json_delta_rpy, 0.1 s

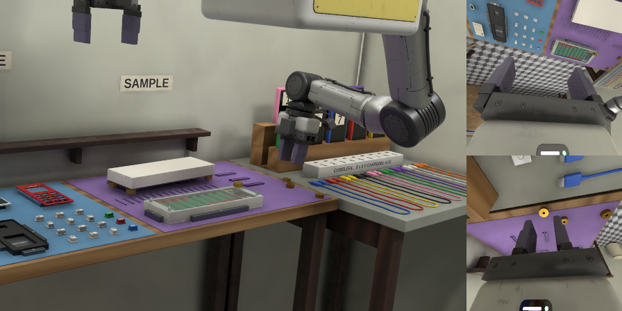R 369 -476 60, 1 13 -99, -100 7 0, 33. L 420 51 333, 0 0 -100, 0 -100 0, 94. Base. Camera -563 778 405, 65 -73 -22, -73 -68 9

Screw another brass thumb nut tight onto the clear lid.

{"right": {"position": {"x": -0.2, "y": -0.1, "z": -0.7}}}
